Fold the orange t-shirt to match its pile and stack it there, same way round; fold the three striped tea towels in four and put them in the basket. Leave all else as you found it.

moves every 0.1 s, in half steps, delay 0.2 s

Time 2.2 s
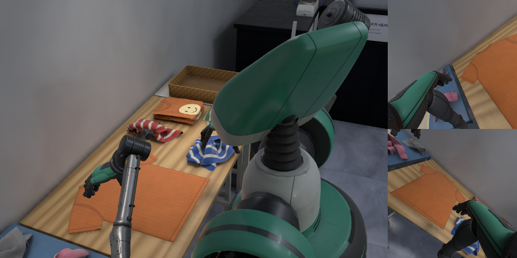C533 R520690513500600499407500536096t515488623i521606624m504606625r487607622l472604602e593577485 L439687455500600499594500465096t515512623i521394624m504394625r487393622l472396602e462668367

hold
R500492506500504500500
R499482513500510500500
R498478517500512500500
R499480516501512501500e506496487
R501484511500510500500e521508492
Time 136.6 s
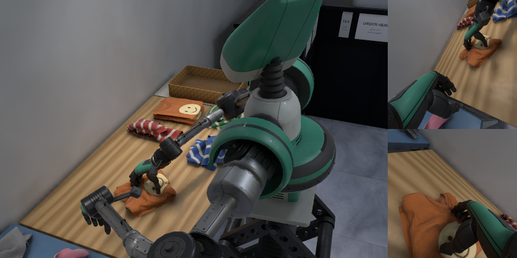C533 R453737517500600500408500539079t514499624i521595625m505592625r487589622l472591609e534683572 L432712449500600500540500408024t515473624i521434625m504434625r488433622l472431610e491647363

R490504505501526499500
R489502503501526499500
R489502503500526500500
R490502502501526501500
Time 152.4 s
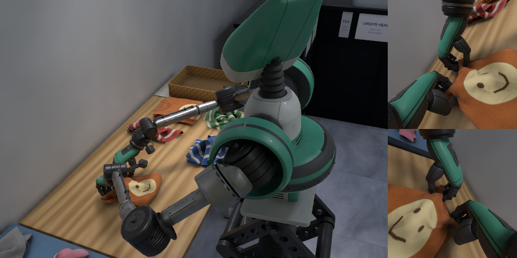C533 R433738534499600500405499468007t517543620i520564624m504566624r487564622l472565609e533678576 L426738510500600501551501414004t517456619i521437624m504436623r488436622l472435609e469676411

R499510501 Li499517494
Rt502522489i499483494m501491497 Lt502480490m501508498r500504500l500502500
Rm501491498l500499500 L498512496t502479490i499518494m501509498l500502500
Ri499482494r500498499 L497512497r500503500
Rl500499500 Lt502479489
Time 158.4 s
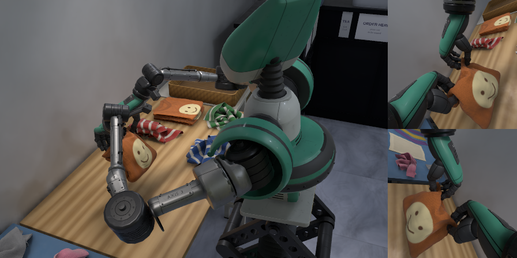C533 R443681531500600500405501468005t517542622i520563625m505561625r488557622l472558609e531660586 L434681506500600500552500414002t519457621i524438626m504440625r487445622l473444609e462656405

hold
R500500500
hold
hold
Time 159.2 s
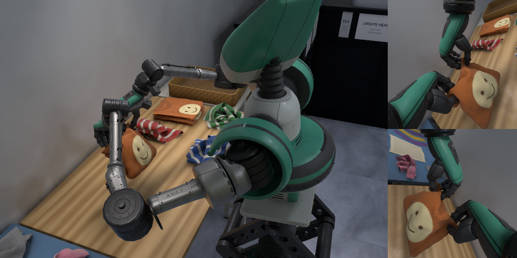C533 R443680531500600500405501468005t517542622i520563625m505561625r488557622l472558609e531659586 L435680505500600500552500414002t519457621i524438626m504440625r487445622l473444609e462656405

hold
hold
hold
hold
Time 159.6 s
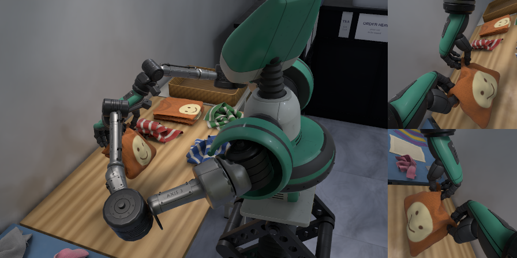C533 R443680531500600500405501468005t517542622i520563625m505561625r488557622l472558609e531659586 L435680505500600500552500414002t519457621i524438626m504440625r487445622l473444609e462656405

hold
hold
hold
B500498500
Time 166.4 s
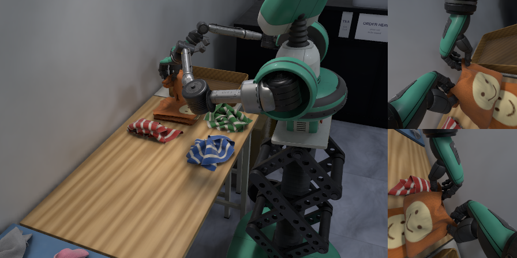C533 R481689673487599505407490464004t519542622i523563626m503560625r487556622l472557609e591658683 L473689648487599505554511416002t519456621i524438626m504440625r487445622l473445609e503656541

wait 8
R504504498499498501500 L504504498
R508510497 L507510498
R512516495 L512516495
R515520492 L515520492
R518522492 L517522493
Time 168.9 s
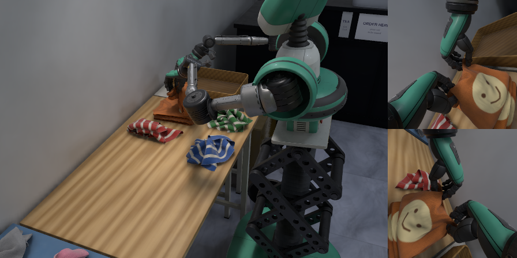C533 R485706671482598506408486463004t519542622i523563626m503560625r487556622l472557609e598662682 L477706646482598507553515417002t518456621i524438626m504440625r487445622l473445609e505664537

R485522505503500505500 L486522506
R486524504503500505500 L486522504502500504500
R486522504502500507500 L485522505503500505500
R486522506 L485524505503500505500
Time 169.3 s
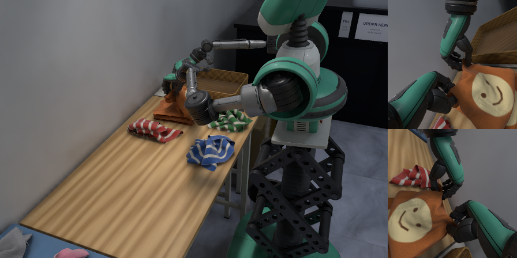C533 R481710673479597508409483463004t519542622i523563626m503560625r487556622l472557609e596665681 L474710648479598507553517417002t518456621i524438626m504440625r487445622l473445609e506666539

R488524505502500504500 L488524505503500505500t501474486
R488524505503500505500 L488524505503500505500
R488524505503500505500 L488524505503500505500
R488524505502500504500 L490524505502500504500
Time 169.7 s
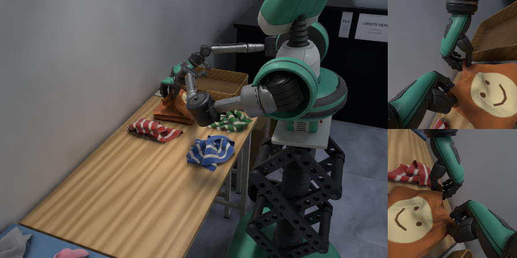C533 R478715674476597509409480463004t519542622i523563626m503560625r487556622l472557609e595668680 L470715649475596509552521417002t519456621i524438626m504440625r487445622l473445609e508668540

R489524503502500504500 L489524503502500504500
R492522503502500504500 L490522505502500504500
R495520503502500504500 L492520503i496523491
R495514503 L494514500
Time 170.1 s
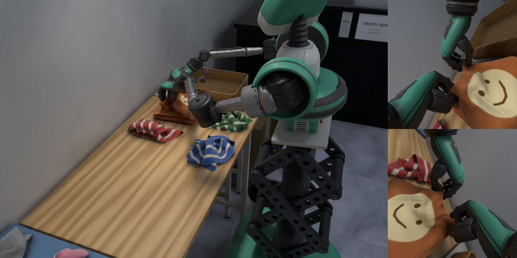C533 R476721675473596510410478462004t519542622i523563626m503560625r487556622l472557609e593671678 L468721650472596511551524417002t519456621i524438626m504440625r487445622l473445609e509670542

R496510502 L496510502500498503500
R497504500i497477491
L500502500501500501500t502474486
hold
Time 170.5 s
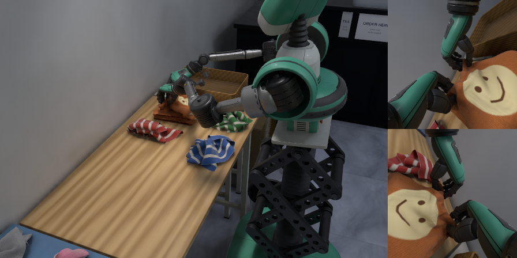C533 R474724675471595510410477462004t519543622i523563626m503560625r487556622l472557609e592672677 L466724650471595511551525418002t518456621i522438626m504440625r487445622l473445609e510671543

hold
Rr500498500
hold
hold
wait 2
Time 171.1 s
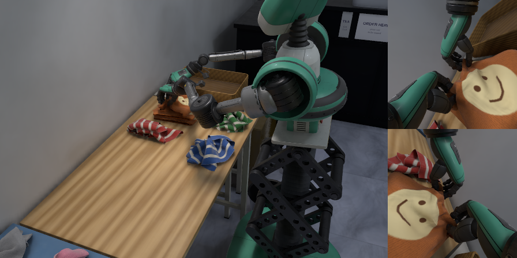C533 R474724675471595510410477462004t519543622i522563626m503560625r487555622l472557609e592672677 L466724650471595511551526418002t518456621i522438626m504440625r487445622l473445609e510671542

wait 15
L500500500499500499500
R500500500499500499500 L500500500498500496500e495488503
R500502500498500496500 L500502500497500495500e493482505
R500504500497500492500 L500504500497500492500e495482509
R500506500495502488500 L500504500495500488500
R500506500496502486500 L500504500494500486500
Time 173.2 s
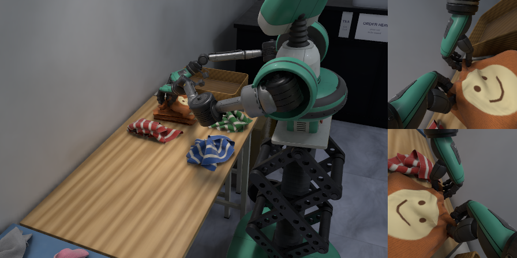C533 R474724675473596509410479463004t519543622i522563626m503560625r487555622l472557609e591672677 L466724650474596510552523417002t518456621i522438626m504440625r487445622l473445609e509668544

R500504497496500486500 L500506500494500486500
R501506499495500488500t501528485 L500506500495500488500
R500504500495500488500 L500506500495500488500
R500506500495500488500l500499500 L500506500495500488500t502473486e504486514
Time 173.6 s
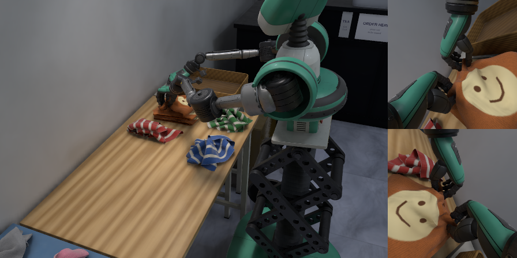C533 R475725675483598506408486464004t519542622i522563626m503560625r487555622l472557609e587671676 L467725650483598506553514417002t518456621i522438626m504440625r488446622l473445609e510666547

R500504500497500489500 L500504500497500489500r500501500
R501504499497500492500 L500504500497500492500e502486510
R501504499m501490496 L501504499497500495500t502473485
R500502500500500497500 Li497524490m501511495r500501500l500501500
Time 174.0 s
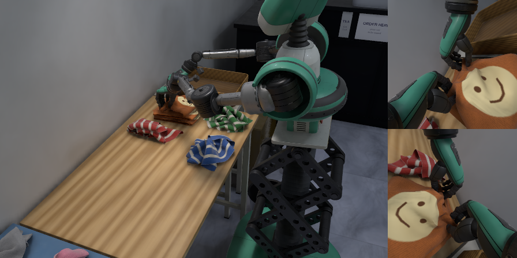C533 R475726675491600503407493464004t519542622i522563626m503560625r487555622l472556609e583671675 L467726650492600503554507416002t518456622i522438626m503440625r487446622l473445609e511664549

R500502500
hold
hold
hold
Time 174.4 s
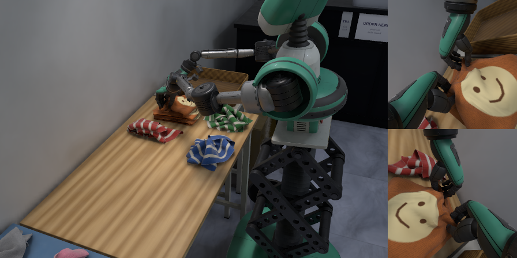C533 R475726675493600503407495464004t519542622i522563626m504560625r487555622l472556609e583671675 L467727650493600502554505416001t517456622i515438626m503441625r487446622l473445609e511663550

Lt503474486i505523492m501510496
Rt500521491i498482494m501493497r500501499l500502500 Lt502482491i505519493m501507497r500499500l500498500
Rt498504498i499491497m501498499r500504499l500506500 Lt499498499i503510497m501502499r500495500l500494500
Rt497492502i499498499m500501500r500507500l500507500 Lt496510502i500502499m500499500r500492500l499491500
Rt496490502i500499499m500502500l500506500 Lt496512502i500501499m500498500l500493500
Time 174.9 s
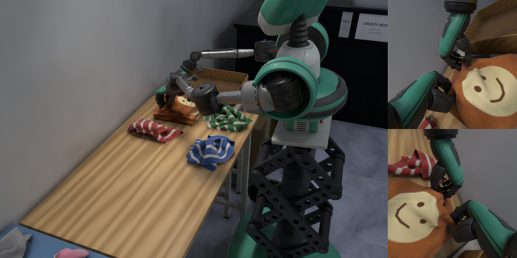C533 R475726675493600503407495464005t518541623i521562626m504560625r487556621l472558609e583671675 L467727650493600502554505416002t519457622i521438626m504440625r487445622l473444609e511663550

Rt496491501 Lt496512502
Rt497494500r500501500 Lt497508501
Rt498496500 Lt498505501m500499500
Rt498495501i500501500m500503501r500503500l500503500 Lt500502500i500498499m500496500r500497500l500497500
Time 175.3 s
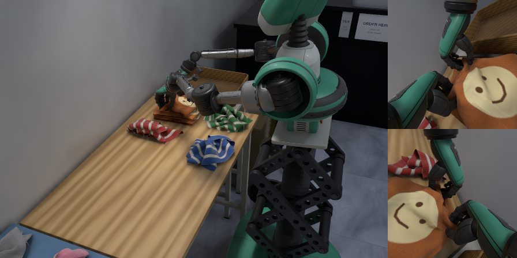C533 R475726675493600503407495464016t515531624i521562625m504561625r487562622l472563609e583671675 L467727650493600502554505416016t514470624i521438625m504439625r487438622l473437609e511663550

R500502500i500502500m500504501 L500502500t501500500i500497499
Rt499495500i499504500m500506500r500504500l500504500 Lt501500500i500496500m500495501r500497500l500496500
R500504500t500496500i499504500m500506500r500503500l500503500 L500502500t501502500i500495500m500494501r500497500l500497500
Rt501497499 L500502500i500495501m500494501r500496500l500496500
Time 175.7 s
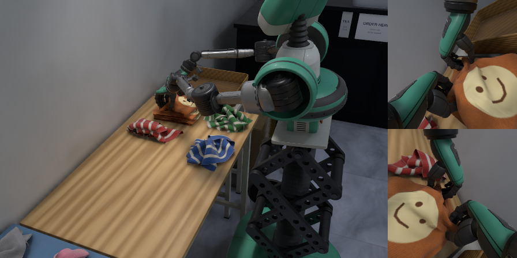C533 R475727675493600503407495464022t513527625i521564625m504564625r487565622l472566609e583671675 L467727650493600502554505416020t514471625i521436625m504436625r487436622l472434609e511663550

R500504500t501495499i500506500m500506500r500504500l500504500 L500504500t500504500i500494500m500493500r500496500l500496500
Rt502496499i500506500m500505500 Lt500503500i500495500m500494500
Rt502494500i501508500m500507500r500505500l501505500 Lt500505500i500493500m500493500r500496500l500496500
Ri501507500 Lm500494500
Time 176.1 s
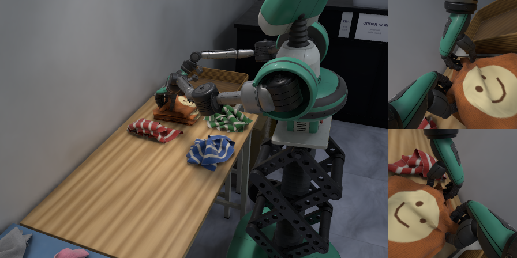C533 R475727675493600503407495464032t514522624i520569625m504570625r487569622l472570609e583671675 L467727650493600502554506416029t515474624i521430625m504430625r487431622l472429609e511663550

hold
Rt500506500i500498500m500499500r500496500l500497500
Rt501519497i500490499m500495499 Lt501497499i500498500m500497500r500501500l500501500
Rt502531491i499483497m500491498 Lt501490498i500503500m500501500
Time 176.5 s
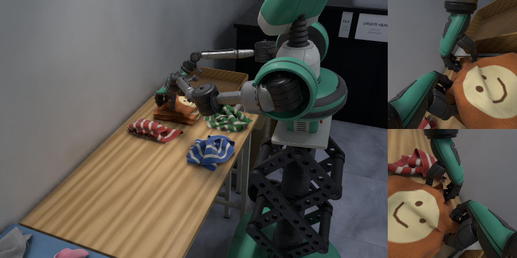C533 R475727675493600503407495464040t515520624i521574625m504575625r487571622l473573609e583671675 L467727650493600502554505416038t515478624i521425625m504424625r487428622l472426609e511663550

Rt503531489i499483496m500491498l500498500 Lt502482496i500508499m500504500
Rt502516494i500489497m500493499r500497500l500496500 Lt502476493i500513498m500508499
Rt501501500i500495499m500497500r500496500l500495500 Lt502480494i500512498m500507499r500501500l500501500
Rt500498502i500496500m500498501r500496500 Lt501490496i500508498r500502500l500502500
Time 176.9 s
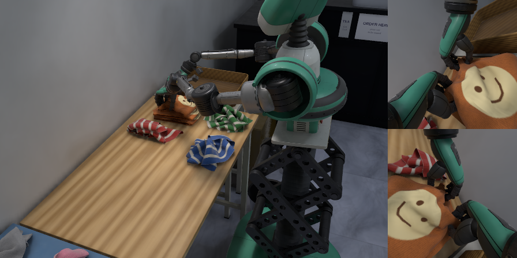C533 R475727675493600503407495464007t516543619i520564624m504566623r487567622l473569609e583671675 L467727650493600502554505416018t516462621i521431624m504427624r487429622l472427609e511663550

Rt500494503i500499501m500501501r500500499l500501500 Lt500503501i500502500m500501500r500501500l500501500
Rt499486504i500505501m500505501r500506500l500507500 Lt499516505i500496501m500497501r500497500l500497500
Rt499482503i500510501m500508501r500510500l500510500 Lt499524505i500493501m500495501r500495500l500495500
Rt499483502i500510501l500508500 Lt499523504i500492501m500495501
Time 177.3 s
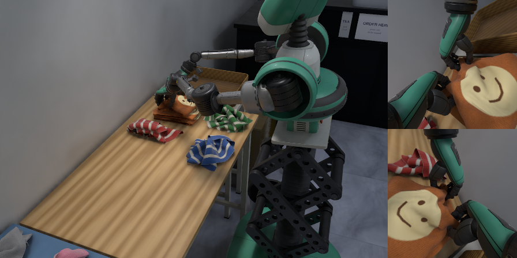C533 R475727675493600503407495464019t516532623i521565625m504568625r487568622l472570609e583671675 L467727650493600502554505416017t516463622i521432625m504430624r487429622l472427609e511663550

Rt500490501i500509501 Lt499514502i500493501m500496501
Ri500506500l500502500 Li500497500
Rt500499500 Lt500501500m500498501
Rt500499500i501504500m500501500r500502500l500502500 Lt500502500i500499500m500496501r500498500l500497500
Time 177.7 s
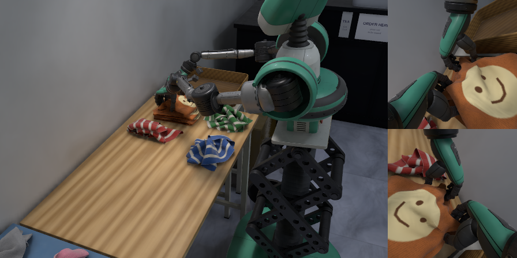C533 R475727675493600503407495464039t515520624i521575626m504574625r487574622l472576609e583671675 L467728650493600502554505416040t515481624i521425625m504426625r487426622l472424609e511663550

Rt500498500m500503500r500503500l500503500 Li500498500m500495501r500497500
Ri501500500
Rt500498500i500499500
Rt500497500i499500500m500502500r500502500l500502500 Lt500503500i500498500m500496500r500498500l500498500
Rt500497500i499501500m500503500r500503500l500502500 Li500498500m500495500r500498500l500497500
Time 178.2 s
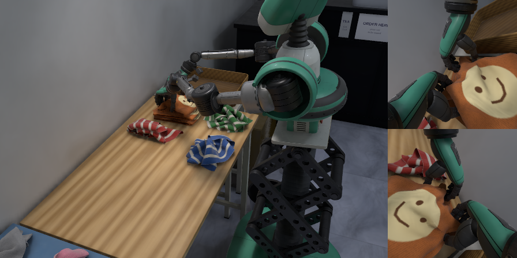C533 R475727675493600503407495464044t515518624i522577625m504576625r487577622l472579609e583671675 L467727650493600502554505416044t515483624i521424625m504422626r487423622l472421609e511663550

Rm500502500l500502500 Li500498500
Ri500501500
Rt500497500i500502500m500502500r500502500l500502500 Lt500503500i500497500m500497500r500497500l500498500
Rt500496500i500503500m500503500r500502500l500503500 Ll500498500
hold
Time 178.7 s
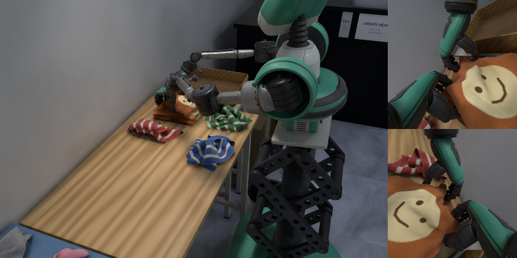C533 R475727675493600503407495464054t514513624i521581625m504581625r487581622l472584609e583671675 L467728650493600502554505416054t515488624i521420625m504417626r487419622l472417609e511663550

Lm499500500
Lm500502500
hold
Lm500502500
L500500500
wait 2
R500490500 L500490500m500501499
R501478499 L501478499
R503464500 L501464496
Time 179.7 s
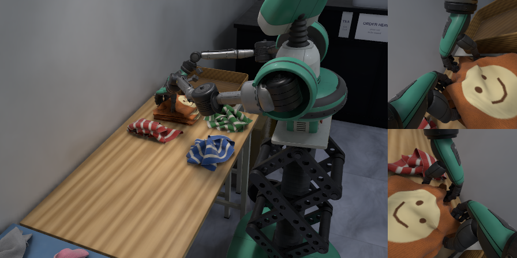C533 R475727675493600503407495464054t514512624i521581625m504581625r487581622l472584609e583671675 L467727650493600502554505416054t515488624i521419625m504418625r487419622l472417609e511663550

R507456501e509478514 L503456494500500497500
R513452504497500497500 L505454488498500496500m500500501
R520454505497500495500 L509454481497502495500
R524458506497500492500 L510458477498500493500e476480470
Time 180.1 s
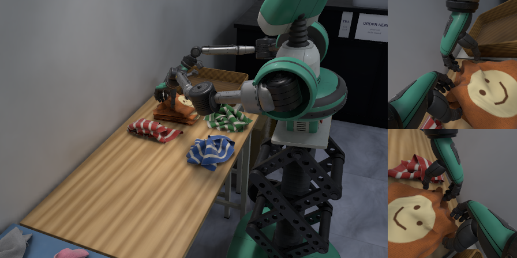C533 R477718675494600502407495464054t514512624i521581625m504582625r487581622l472584609e584667677 L468718649495600502554504416053t515488624i521419625m504419625r487419622l472417609e508660547

R526458507497500492500 L510458477498500493500
R524458506497500495500 L511458475497500492500
R527460506497500495500 L511458475497500492500
R527458506497500492500 L511458475498500493500
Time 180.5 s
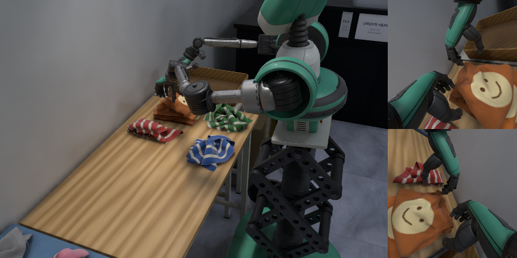C533 R482709677499600500407499464054t514512624i521581625m504582625r487581622l472584609e588663680 L470709644500600500554500416053t515488624i521419625m504419626r487419622l472417609e503657540

R526460507497500492500 L510460477497500495500
R523462504497500495500 L509464478497500495500
R520468505497500495500 L508466483497502495500
R516476503498500496500 L508474485497502495500
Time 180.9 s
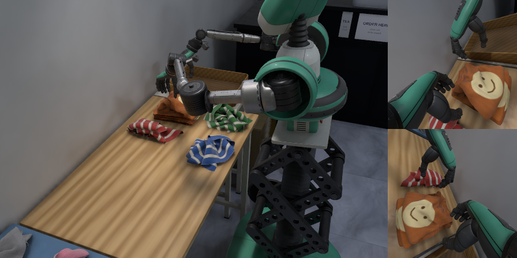C533 R488701678504600498407503464054t514512624i521581625m504582625r487581622l472584609e591660682 L473701639504600499555497416053t515488624i521419625m504419626r487419622l472417609e500654535

R511484502498500496500 L505484491498500496500
R504490501 L503492494
hold
R500500500 L500498500
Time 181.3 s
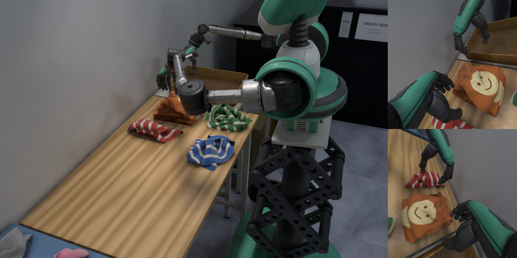C533 R490697679506600497407505464054t514512624i521581625m504582625r487581622l472584609e591658683 L474697637507600498554494416053t515488624i521419625m504419626r487419622l472417609e499653534

hold
hold
hold
R495502493501494501500t501495500i500505500m500505500r500506500l500505500 L499500489500502500500
R492506488500486503500t501491500i500509500m500509500r500510500l501506500 L499502477501504501500
